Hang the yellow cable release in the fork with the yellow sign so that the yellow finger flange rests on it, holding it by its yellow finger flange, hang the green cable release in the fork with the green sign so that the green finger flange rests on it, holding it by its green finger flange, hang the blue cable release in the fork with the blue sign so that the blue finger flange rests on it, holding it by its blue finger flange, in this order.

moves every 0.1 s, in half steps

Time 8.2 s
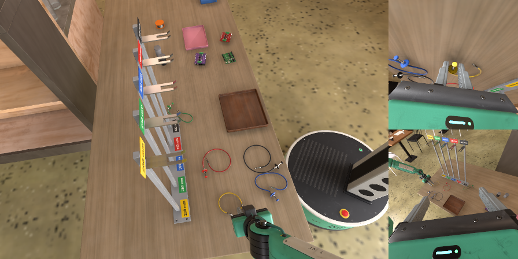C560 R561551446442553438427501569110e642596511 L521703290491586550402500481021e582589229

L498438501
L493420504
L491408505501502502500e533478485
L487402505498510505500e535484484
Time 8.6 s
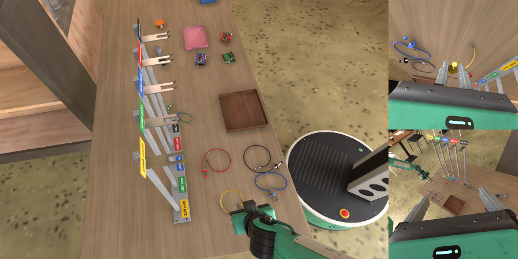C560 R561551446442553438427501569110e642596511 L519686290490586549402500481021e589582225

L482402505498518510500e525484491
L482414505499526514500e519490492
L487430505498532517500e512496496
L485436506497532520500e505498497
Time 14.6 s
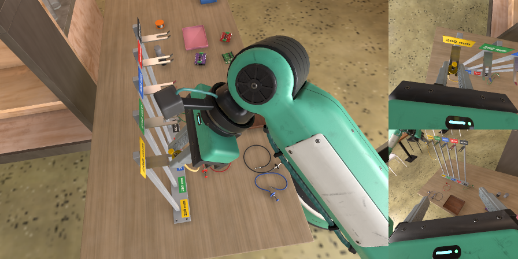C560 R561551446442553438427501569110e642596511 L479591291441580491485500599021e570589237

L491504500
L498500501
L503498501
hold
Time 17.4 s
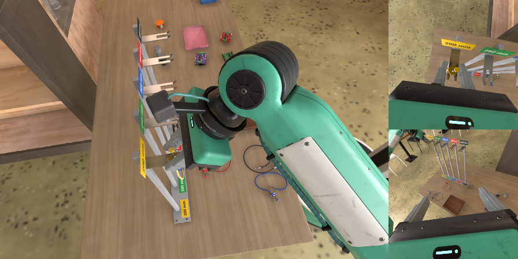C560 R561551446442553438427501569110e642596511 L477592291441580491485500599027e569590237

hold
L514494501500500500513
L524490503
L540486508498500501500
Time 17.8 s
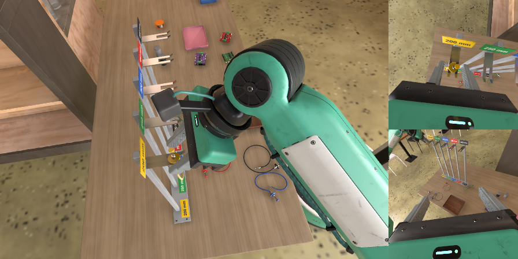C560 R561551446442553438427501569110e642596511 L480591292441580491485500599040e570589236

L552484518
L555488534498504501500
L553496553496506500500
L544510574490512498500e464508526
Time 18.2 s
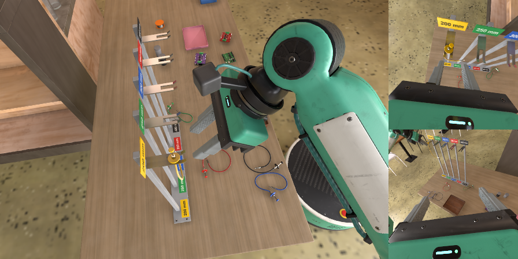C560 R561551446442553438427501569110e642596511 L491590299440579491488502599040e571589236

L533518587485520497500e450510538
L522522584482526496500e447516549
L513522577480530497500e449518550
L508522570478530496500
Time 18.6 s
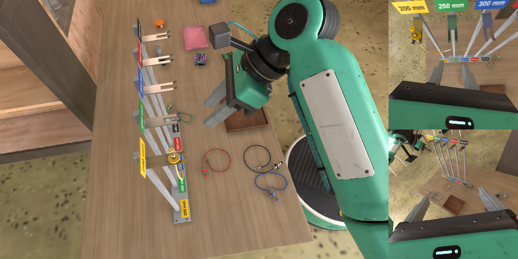C560 R560552447442553438427501569110e641596511 L495595317440580491507516598040e561592245

L505520565478530496500
L502520564480530497500
L502522564480530497500
L500524564478530498500
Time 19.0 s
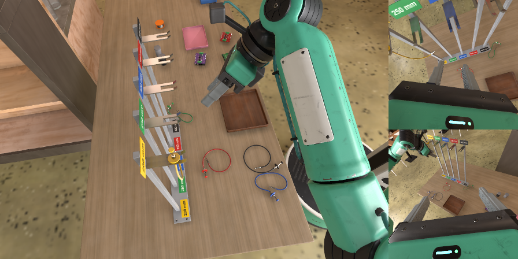C560 R561551446442553438427501569110e642596511 L495600332441580492530532590040e552595255

L497524563478528498500
L497526563478528496500
L496526561479530495500
L493526560481530494500
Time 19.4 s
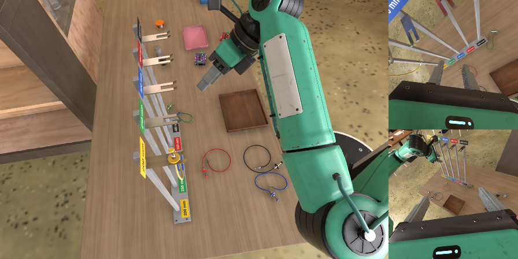C560 R561552447442553438427501569110e642595511 L494606346441580491550544575040e545597267

L493526560481530494500
L492526558482530491500
L492526557481530490500
L490530558483530489500
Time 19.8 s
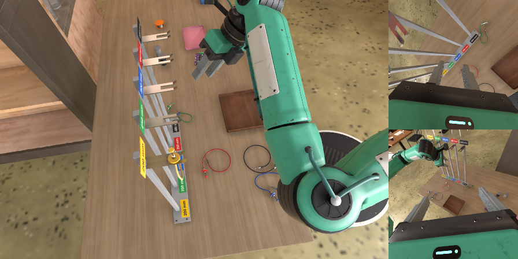C560 R561551446442553438427501569110e642595511 L491613359445583492568550554040e539599278

L489530556483530489500
L488530554483530489500
L487530552484530488500
L486532550485530490500
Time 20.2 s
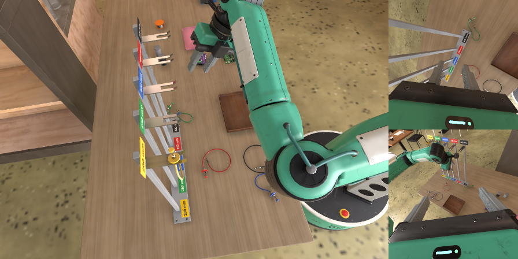C560 R561551447442553438427501569110e642595511 L488620372452587493583548529040e535600289

L486534550485532490500
L483534550487532489500
L481534549487532489500
L480536547488532490500
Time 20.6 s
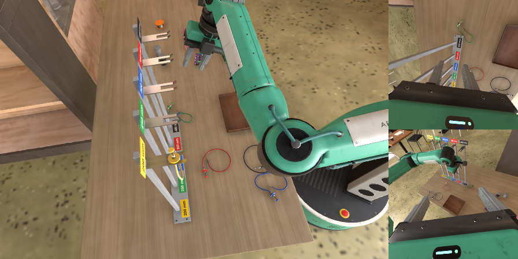C560 R561551447442553438427501569110e642595511 L483628383458591494591542502040e533601300

L480538544488532490500
L479540541488532490500
L475540538490534490500
L474540536490534490500
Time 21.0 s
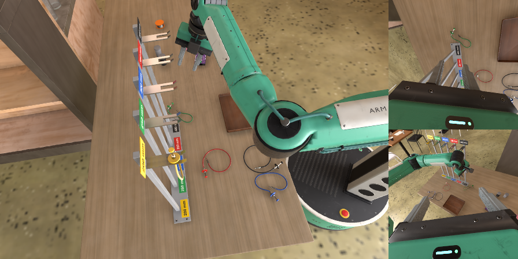C560 R561551447442553438427501569110e642595511 L477638392465593495591533475040e532602310

L473544535490532490500
L466550534492532489500
L460556531492532489500
L452566525494528489500
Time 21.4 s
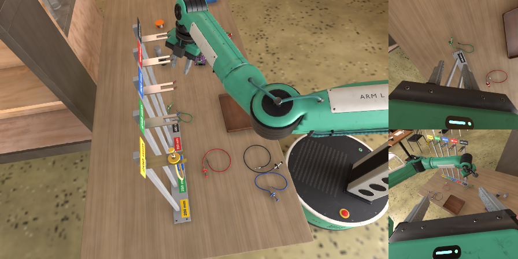C560 R561551447442553438427501569110e642595511 L469649400473596495584521451040e532603322

L446570522498522492500
L452562512498512496500
L462546502500504500500
L476528497
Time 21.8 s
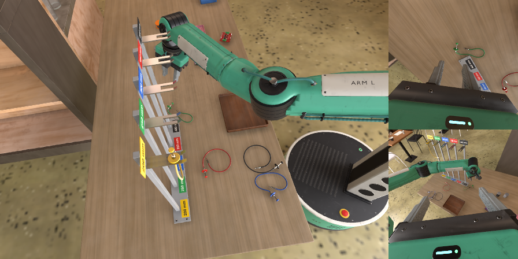C560 R561552447442553438427501569110e642595511 L459663403477597496580516442040e535607336

L488514495
hold
hold
hold
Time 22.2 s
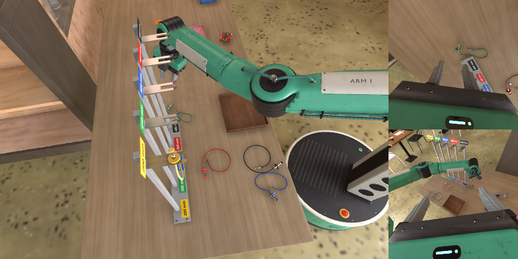C560 R561551447442553438427501569110e642595511 L457666403477597497580517442040e535607338

hold
hold
L503498496
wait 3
R504502498 L504500498
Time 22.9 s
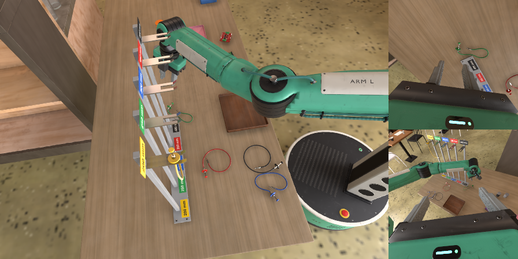C560 R561551447442553438427501569110e642595511 L457666403477597497580517442040e535607337

R504512498e497516499 L504512498e502514512
R502526499e496532497 L502528499e502530512
R500540500e496544497 L501540497e502544512
R501548497e499552498 L502546499e505548513
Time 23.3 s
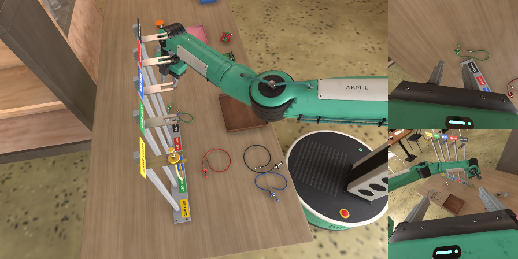C560 R561558447442553438427501569110e642602511 L457672403477597497580517442040e535613337

R504550498e502552499 L504548498e505546513
R504542498e502544499 L504542498e505540513
R504532498e499536498 L504532498e502536512
R504534498e497540499 L504532498e502538512
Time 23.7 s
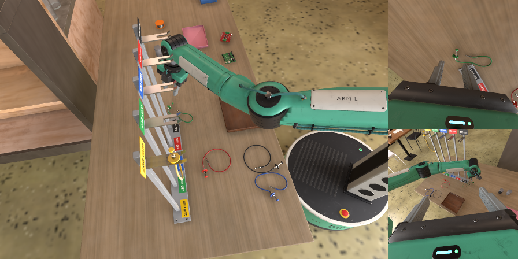C560 R561568447442553438427501569110e642611511 L457682403477597497580517442040e535622338

R502538499e497542499 L503536496e502540512
R501536497e496540497 L502536499e502538512
R501536497e496540497 L502536499e502540512
R504530498e495538498 L504530498e501540511
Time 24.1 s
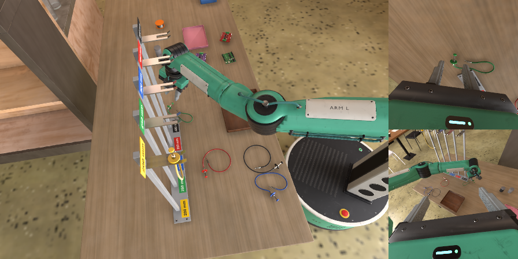C560 R561577447442553438427501569110e642620511 L456691403477597497580517442040e535631338

R504518498e495526498 L504516498e502526508
hold
hold
hold
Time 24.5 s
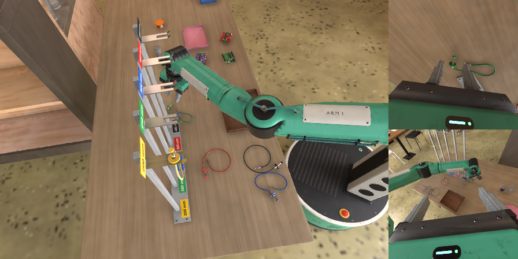C560 R561579447442553438427501569110e641623511 L457693403477597497580517442040e535634337

hold
hold
L494508492500500500497
R502498499 L485520485498498501500
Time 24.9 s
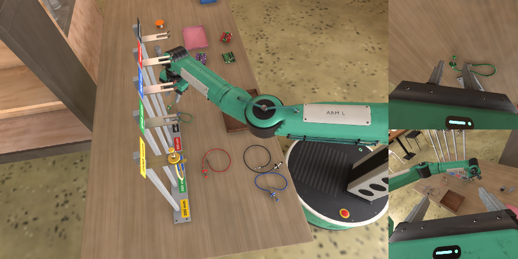C560 R561579447442553438427501569110e642623511 L456694402477597497580517442037e535635338

L483532482499494503497
L484540483501494502500
L490536490500498500497
L498526496
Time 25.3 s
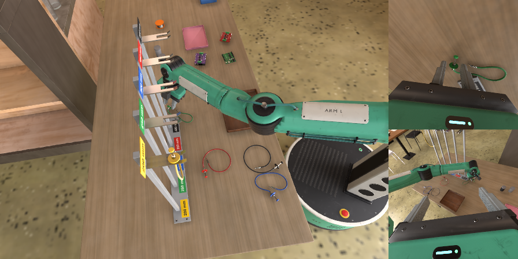C560 R561579447442553438427501569110e641623511 L452702399477597495581517444031e537637342

L504514498
L504506498501500502500
L503502496
hold
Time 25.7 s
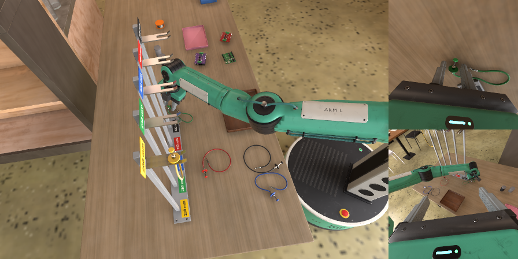C560 R561579447442553438427501569110e641623511 L452704399476597496581518444031e537638343

hold
L504500498500500500497
hold
hold
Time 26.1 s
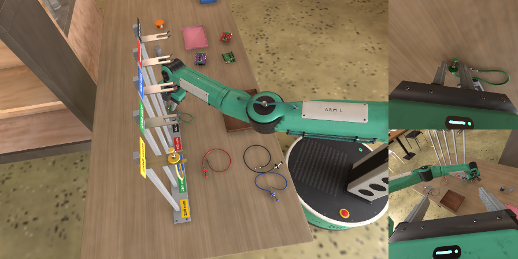C560 R561579447442553438427501569110e642623511 L452705399476597496581517444028e537638343

L504498498500500500497
hold
L504498498500500500497
hold
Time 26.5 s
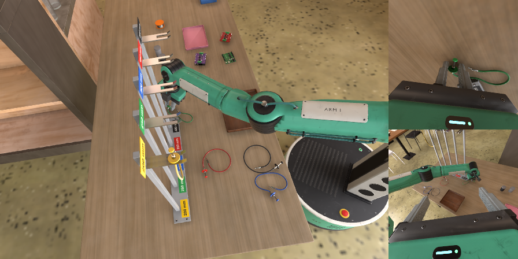C560 R561579447442553438427501569110e641623511 L452705399476597495581517444022e537638343

L504498498501500502497
hold
L503498496500500500500
hold
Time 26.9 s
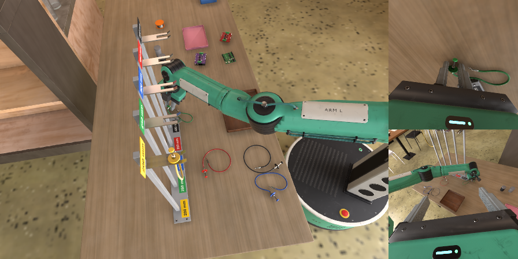C560 R561579447442553438427501569110e642623511 L452705399476597495581518444021e537639343

hold
hold
hold
L505488497
L507476496
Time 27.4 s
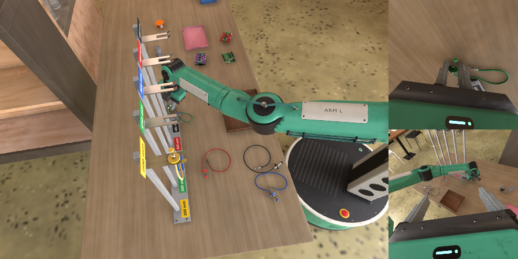C560 R561579447442553438427501569110e642623511 L452703399476597495581517444021e537638342

L510458493
L518440488499500503500
L528428481499500507500
L537424471499498512500
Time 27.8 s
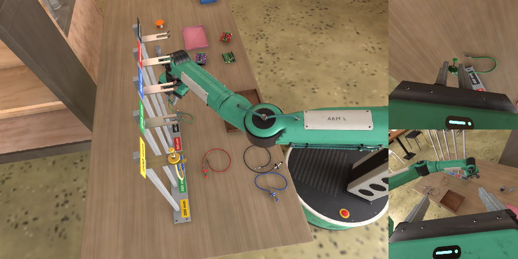C560 R561579447442553438427501569110e642623511 L456690396472596495580521444021e534634330

L546422462499494519500
L550422458501490527500
L548432459505482527500e501494420
L543444461509476522500e504500439
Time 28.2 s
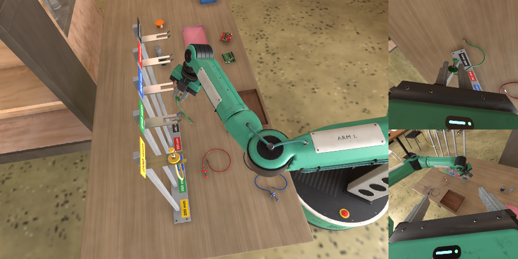C560 R561579447442553438427501569110e642623511 L466674387454589493580538454021e532631309

L537452467512472518500e504496452
L531456470512472518500
L529460469515472519500
L529462469517472518500
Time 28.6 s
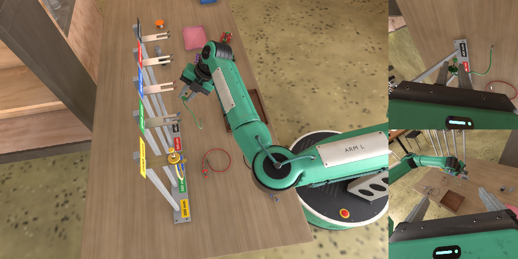C560 R561579447442553438427501569110e641623511 L473665380443582492581554476021e534630298

L529462469517474518500
L526462468517474518500
L526462468518474517500
L526462468518474517500
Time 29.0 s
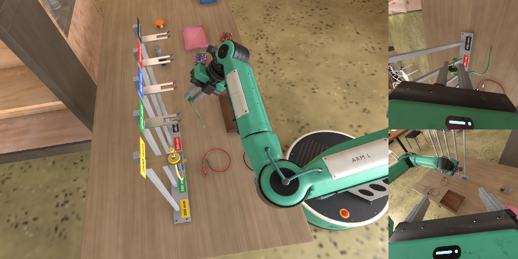C560 R561579447442553438427501569110e641623511 L479657373433574490574567501021e535629289

L525464466519476519500
L524464465521478518500
L524462465521478518500
L525462466521478518500
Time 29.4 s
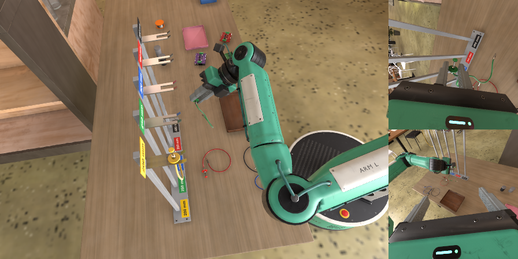C560 R561579447442553438427501569110e641623511 L484649366425565489562575524021e538629282

L524462465522478520500
L521462464524480519500
L521462462524480519500
L521460462524480519500
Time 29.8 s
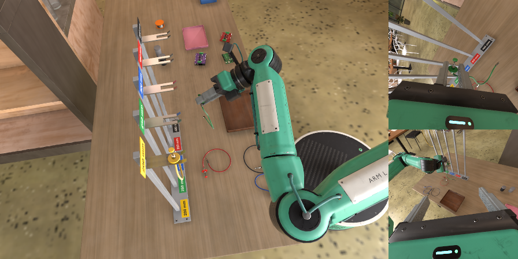C560 R561579447442553438427501569110e641623511 L489641357417555488544576547021e541629274

L521460462526482515500
L520460460528482515500
L519460458527482513500
L518458457528482510500
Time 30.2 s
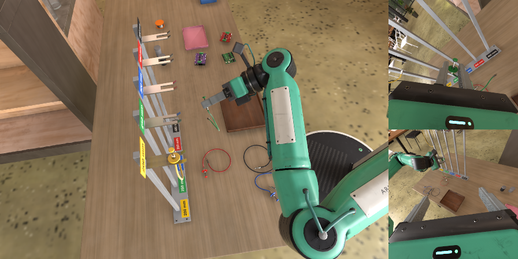C560 R561579447442553438427501569110e641623511 L493632348414549488529568568021e545629266

L516456458531482506500
L513456457531482504500
L513456457531482504500
L511456456531482504500
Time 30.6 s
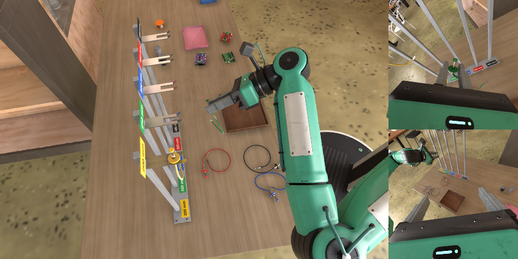C560 R561579446442553438427501569110e641623511 L495623339413548488516549586021e550626258

L509454457530482505500
L507454458530482505500
L503454458531482504500
L500452457531482504500
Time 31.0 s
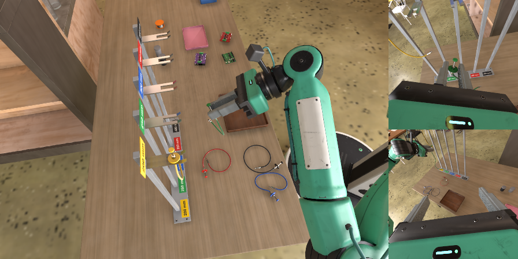C560 R561579446442553438427501569110e641623511 L496613329413549488502527596021e555623252

L497448456532480505500
L494444455531482506500e518480479
L486432453527484504500
L477422453522486504500
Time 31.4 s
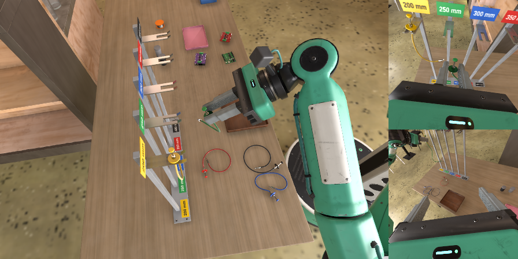C560 R561579446442553438427501569110e641623511 L493599318413548487488505599021e559619247

L475430466515492503500
L479444482505496502500
L486462491501498502500
L494478497
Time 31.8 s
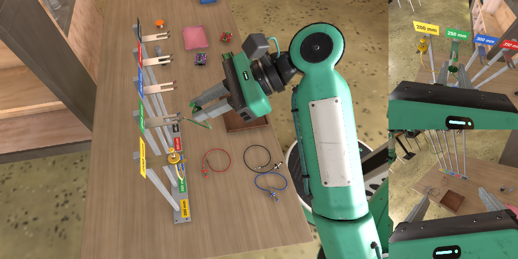C560 R560579447442553438427501569110e641623511 L489589314413548487485500599021e557617249

hold
hold
hold
hold
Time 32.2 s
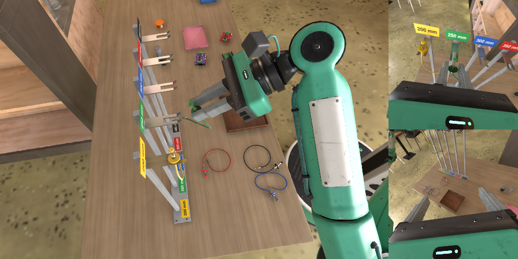C560 R561579446442553438427501569110e641623511 L488589314413548487485500599021e557617249

hold
hold
L502496504
hold
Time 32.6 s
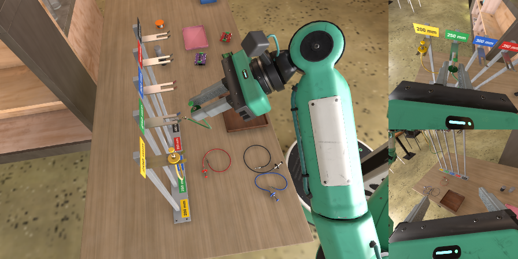C560 R561579446442553438427501569110e641623511 L488589314413548487485500599021e557617249

hold
hold
hold
hold
